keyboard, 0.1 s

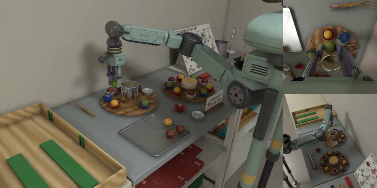R -111 484 1077, 1 100 -1, -69 2 72, 35. Base. Camera 1445, 1 45 89, 100 -2 0

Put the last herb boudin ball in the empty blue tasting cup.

> a10 f10 w10 q1 x1
